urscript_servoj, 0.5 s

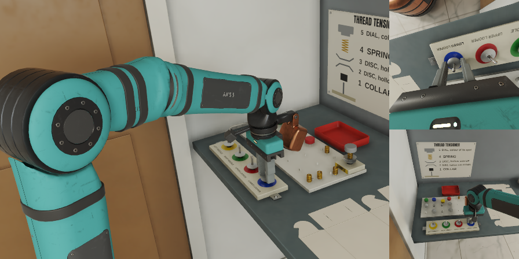R joints -33 1 112 0 67 33, 547 320 37, 0 0 -100, -2 100 0, 31. Camera 163 -444 600, 24 87 -43, 94 -32 -14
servoj([-0.5835, 0.0179, 1.9510, -0.0036, 1.1684, 0.5678])
rq_move(183)

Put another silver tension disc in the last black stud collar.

servoj([-0.5832, 0.0194, 1.9555, -0.0034, 1.1626, 0.5675])
rq_move(148)
